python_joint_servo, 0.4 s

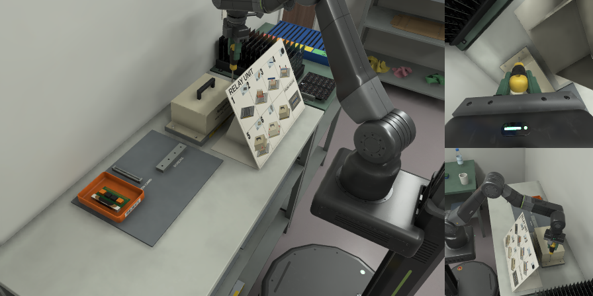R joints 18 52 54 0 74 104, 649 -261 218, -1 0 -100, -84 54 1, 31. Torso joints 527. Base. Camera 74 901 934, 34 -66 -68, -87 -50 5
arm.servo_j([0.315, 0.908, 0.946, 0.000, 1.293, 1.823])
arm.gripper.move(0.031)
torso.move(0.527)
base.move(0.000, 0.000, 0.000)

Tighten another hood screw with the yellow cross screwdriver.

arm.servo_j([0.308, 0.940, 0.877, 0.002, 1.329, 1.012])
arm.gripper.move(0.022)
